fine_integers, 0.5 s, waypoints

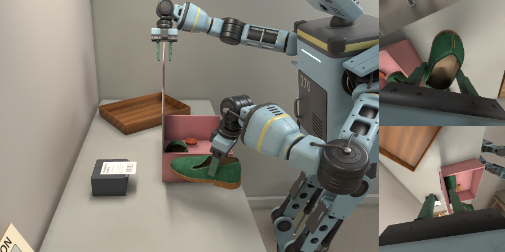R 618 -321 342, 0 40 -92, -100 1 1, 36. L 449 239 154, 17 -13 -98, 51 86 -2, 71. Base. Camera 606 1121 713, -7 -90 -43, -100 6 4
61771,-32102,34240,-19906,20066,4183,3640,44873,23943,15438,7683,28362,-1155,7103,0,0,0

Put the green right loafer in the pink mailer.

61779,-32113,34212,-19906,20069,4187,3640,45333,11809,19449,15709,25426,-2520,5849,-5,3,0
